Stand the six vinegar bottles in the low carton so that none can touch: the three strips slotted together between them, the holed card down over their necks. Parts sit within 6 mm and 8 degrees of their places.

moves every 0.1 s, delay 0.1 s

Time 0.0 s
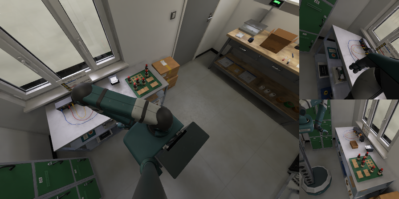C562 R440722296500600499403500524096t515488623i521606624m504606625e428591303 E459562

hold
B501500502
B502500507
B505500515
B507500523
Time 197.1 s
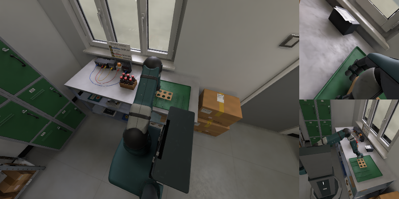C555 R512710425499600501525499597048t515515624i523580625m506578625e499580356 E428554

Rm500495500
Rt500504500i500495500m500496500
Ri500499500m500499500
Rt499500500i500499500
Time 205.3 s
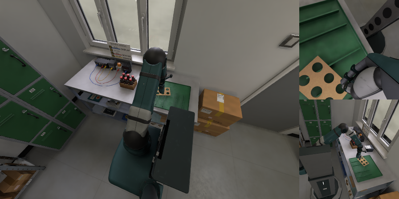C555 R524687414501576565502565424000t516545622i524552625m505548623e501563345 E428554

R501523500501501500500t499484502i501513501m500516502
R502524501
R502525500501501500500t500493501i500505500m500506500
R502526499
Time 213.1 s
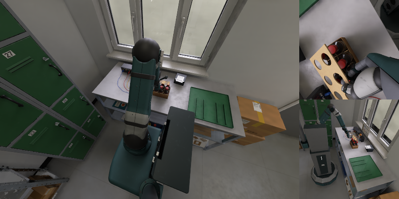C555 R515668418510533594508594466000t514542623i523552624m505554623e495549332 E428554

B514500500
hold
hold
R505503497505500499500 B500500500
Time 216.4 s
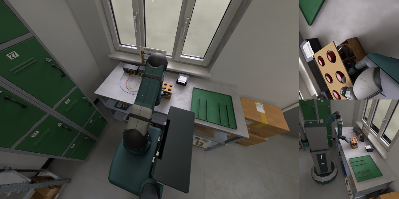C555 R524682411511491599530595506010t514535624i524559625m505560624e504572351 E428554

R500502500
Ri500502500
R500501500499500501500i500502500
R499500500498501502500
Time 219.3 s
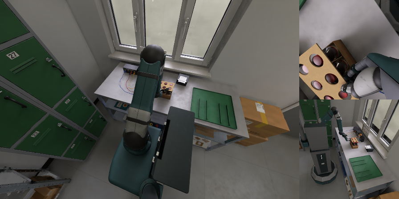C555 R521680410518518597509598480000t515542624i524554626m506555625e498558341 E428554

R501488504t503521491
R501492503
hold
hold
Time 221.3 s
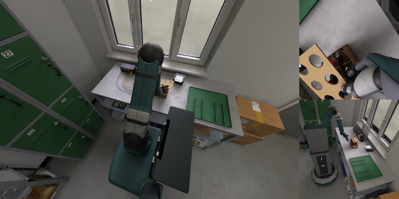C555 R518676413516519597508597479000t515542624i524554625m506555625e497555339 E428554

R485505508499497501500
R488504507499497501500
R492503504
hold
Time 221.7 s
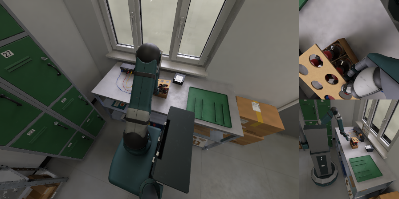C555 R513678416512521597508597478000t515542624i524554625m506555625e494557341 E428554

hold
hold
R501504500
R502508500499500500500
R502510499
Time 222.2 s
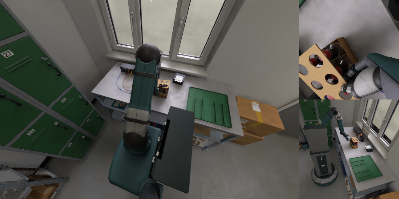C555 R513680416511521597508597478000t515542624i524554625m506555625e494558342 E428554

R501509499
R500508499
R500509500
R500508500
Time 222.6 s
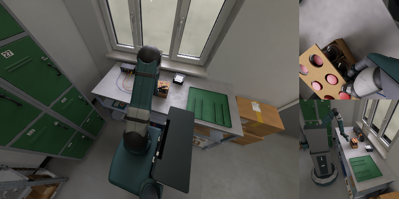C555 R513684416512522597508597477000t515542624i524554625m506555625e495561345 E428554

R500507500
R500505500
hold
hold
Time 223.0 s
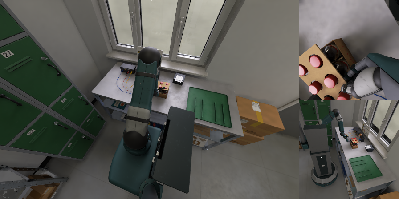C555 R513686416512522597508597477000t515542624i524554625m506555625e495563346 E428554

hold
R500504500i497488495
R500508500
R500510500
R500509499
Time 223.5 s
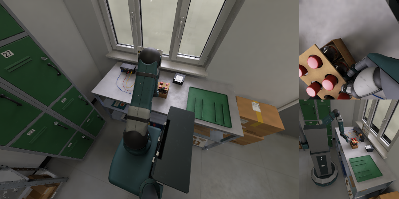C555 R513689416512522597508597477000t515542624i525553625m506555625e495564347 E428554

R500506499
hold
hold
hold
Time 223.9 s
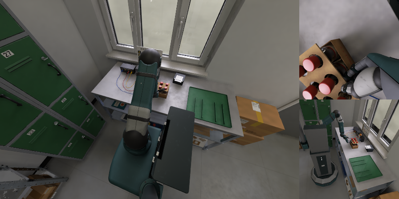C555 R513691416512521597508597478000t515542624i525553625m506554625e496566349 E428554

Rt503516494i497491497m500492496
Rt501506498i499497499m500497499
Rt500499500i500501500m500501500
Rt500497500i500503500m499504500
Rt500496500i500505500m500506500
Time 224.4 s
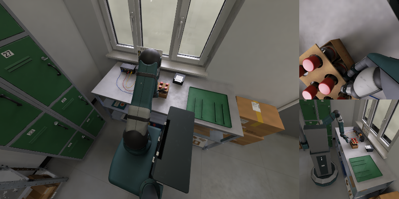C555 R513691416512522597508597477000t515540625i525554626m506554625e496566349 E428554

Rt500493499i500507499m500508500
Rt500494500i500507500m501509501
Rt500497500i500507500m501508501
R500501500i499507501
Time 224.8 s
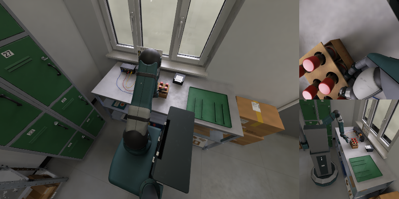C555 R513690416512522597508597477011t515533624i524558624m506561624e496566349 E428554

R499501496m501503501
R499500491i500505502m500498501
R498499488m500495500
R498499487500501500500i501498501
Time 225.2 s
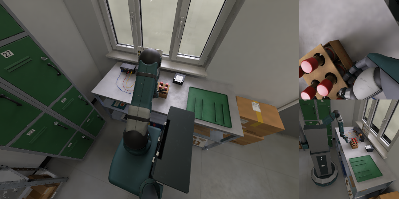C555 R513691414512522597508597477018t515533624i523565625m507566626e496566349 E428554

R498496485499501501500i500496500m500497500
R498489484497500501500
R498476484492499501500i500498499
R499464487488498501500
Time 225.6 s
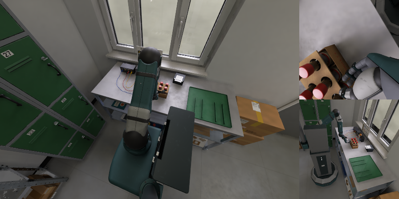C555 R512689407512524596507597475014t515533624i524562626m507562626e495562346 E428554

R500456496485496501500
R501454505484495500500
R502461507487495500500
R501473505491497500500
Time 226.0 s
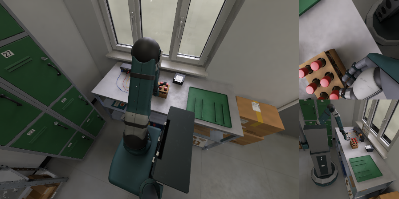C555 R512670405507544589509589455014t515533624i524561625m507561626e491545327 E428554

R501486503
hold
R500499501500500500500
hold
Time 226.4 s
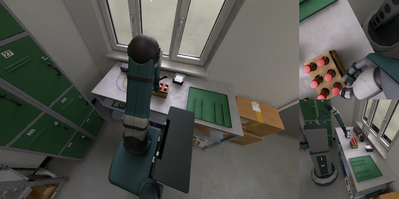C555 R512665406505550587509586450014t515533624i524561625m507561626e491543325 E428554

R501499500t501494500i500506500m500506500
R507495498500501500500t501482500i500518500m500518500
R515490495500503500500t500482500i500518500m500518500
R523484492500506500500
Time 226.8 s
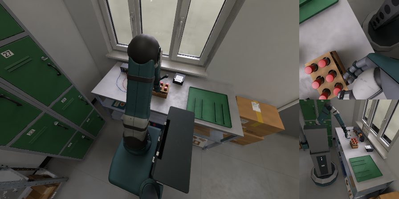C555 R514664405506550587509586450036t515522625i524573625m507573626e491543324 E428554

R528480490500507500500i500504500
R526481491500506500500
R519487494500505500500
R510494497
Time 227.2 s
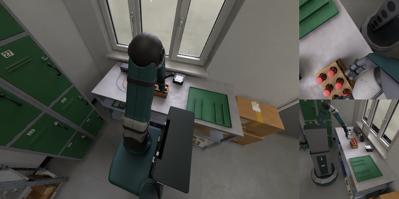C555 R524656402513550586504586449052t515514624i524580625m507581626e493540318 E428554

R505498499
hold
hold
hold
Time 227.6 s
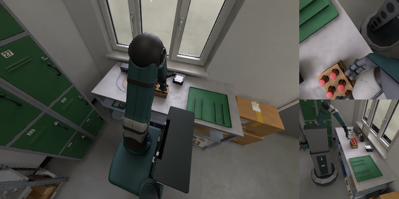C555 R526655401515550586504586449052t515514624i524580625m507581626e493539316 E428554

hold
hold
hold
hold
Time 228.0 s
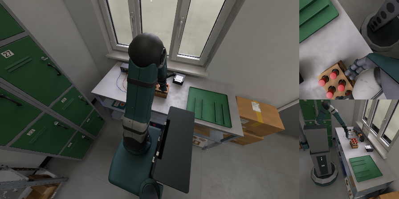C555 R526655401515550586504586449052t515514624i524580625m507581626e493539316 E428554

hold
hold
hold
hold
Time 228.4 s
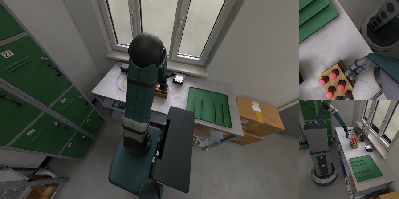C555 R526656401515550586504586449052t515514624i524580625m507581626e493539316 E428554

done
